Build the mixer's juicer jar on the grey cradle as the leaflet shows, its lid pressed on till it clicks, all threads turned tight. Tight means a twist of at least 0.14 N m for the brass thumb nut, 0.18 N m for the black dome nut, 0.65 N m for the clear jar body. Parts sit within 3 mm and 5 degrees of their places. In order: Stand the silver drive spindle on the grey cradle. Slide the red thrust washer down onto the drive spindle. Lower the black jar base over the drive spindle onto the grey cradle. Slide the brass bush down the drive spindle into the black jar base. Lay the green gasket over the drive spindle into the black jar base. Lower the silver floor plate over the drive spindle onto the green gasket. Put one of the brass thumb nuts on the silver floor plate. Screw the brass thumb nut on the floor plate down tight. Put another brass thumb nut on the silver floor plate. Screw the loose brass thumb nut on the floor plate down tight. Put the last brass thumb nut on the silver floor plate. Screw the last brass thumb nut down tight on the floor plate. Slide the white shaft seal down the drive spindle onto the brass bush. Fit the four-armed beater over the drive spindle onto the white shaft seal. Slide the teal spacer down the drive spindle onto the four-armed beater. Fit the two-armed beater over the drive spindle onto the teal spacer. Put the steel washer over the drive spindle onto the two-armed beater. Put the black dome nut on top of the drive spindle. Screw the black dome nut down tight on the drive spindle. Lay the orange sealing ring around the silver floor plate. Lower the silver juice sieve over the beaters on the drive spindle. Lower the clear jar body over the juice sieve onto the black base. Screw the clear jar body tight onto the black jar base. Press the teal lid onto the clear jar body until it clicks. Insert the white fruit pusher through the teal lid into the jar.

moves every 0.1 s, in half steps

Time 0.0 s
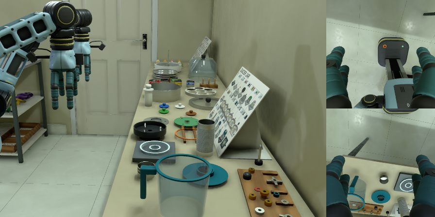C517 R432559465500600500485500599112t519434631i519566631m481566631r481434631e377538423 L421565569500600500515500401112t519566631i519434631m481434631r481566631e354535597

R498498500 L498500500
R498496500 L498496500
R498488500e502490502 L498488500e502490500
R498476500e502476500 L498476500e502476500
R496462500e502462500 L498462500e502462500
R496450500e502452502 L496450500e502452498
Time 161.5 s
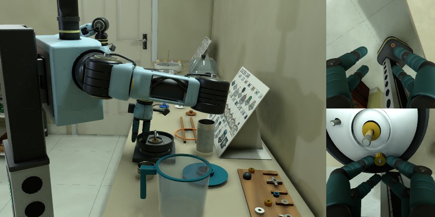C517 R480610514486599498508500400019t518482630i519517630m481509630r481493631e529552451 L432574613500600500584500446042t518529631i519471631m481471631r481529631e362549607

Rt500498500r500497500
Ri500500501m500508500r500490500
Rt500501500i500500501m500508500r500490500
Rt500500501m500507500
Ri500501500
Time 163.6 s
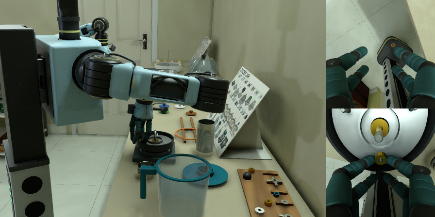C517 R480610514486599495532500405017t519483631i519517632m481513631r481488631e529552452 L432574613500600500584500446042t518529631i519471631m481471631r481529631e362549607

Rm500495500r500505500
Rm500494500r500505500
Rm500495500r500505500
Rm500499499r500501499
Rt500506498i500490496m500491495r500509495
Rt500510496i500484494m500486492r500514492
Rt500509497
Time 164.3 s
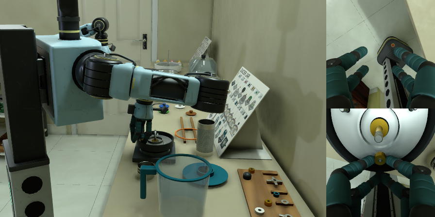C517 R480610513486599495532500405014t519484630i519514630m481506630r481494630e529552452 L432574613500600500584500446042t518529631i519471631m481471631r481529631e362549607

hold
R500498498500506500500t500508497i500486494m500487493r500513493
R500498500500512500500t500509497i500485494m500486493r500514493
R500498500500518500500i500484494m500485493
R500500502500522500500t500510496i500484493m500485492r500515492
R500500502500524500500i500483493m500484492r500516492
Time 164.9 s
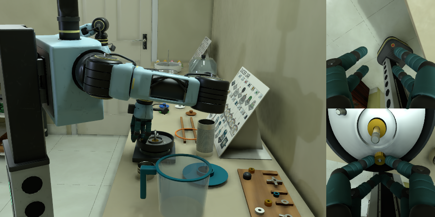C517 R480610514486599496524500403013t519484630i519514630m481505630r481495630e529552452 L432574613500600500584500446042t518529631i519471631m481471631r481529631e362549607

R500500500500524500500t500511496m500484491
R500498500500520500500i500482492m500483491r500517491
R500498500500516500500t500513495i500481491m500481489r500519489
Rt500515494i500478489m500478487r500522487
Rt500517493i500475487m500476485r500524485
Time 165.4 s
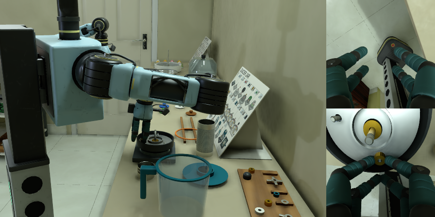C517 R480610515485599498511500401013t518485630i519513630m481505630r481495630e529552451 L432574613500600500584500446042t518529631i519471631m481471631r481529631e362549607

Rt500519491i500472484m500473482r500527482
Ri500471483m500472481r500527481
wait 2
Rt500510496i500484493m500485492r500515492
Rt501500500i500501500m500501500r500500501
Rt500498500i500502500m500502500r500498500
Rt500496500i500504500m500504500r500496500
hold
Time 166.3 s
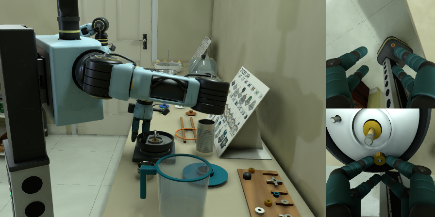C517 R480610515485599498510500401018t518482630i519516630m481508630r481493630e529552451 L432574613500600500584500446042t518529631i519471631m481471631r481529631e362549607

hold
Rt500500501m500509500r500491500
Rt500501501i500501501m500509501r500491501
Rt501501501i500501501m500508501r500491501
Ri500501501
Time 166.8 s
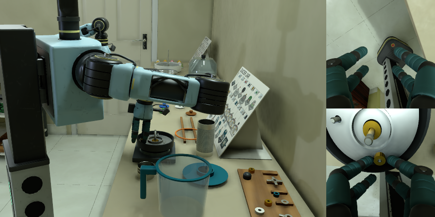C517 R480610515485599498510500401021t518481631i519518631m481517631r481484631e529552451 L432574613500600500584500446042t518529631i519471631m481471631r481529631e362549607

Ri500501500
Rt500499500
Rm500501500
hold
R499500496500496500500
R499500494500474500500
R500500492500448500500
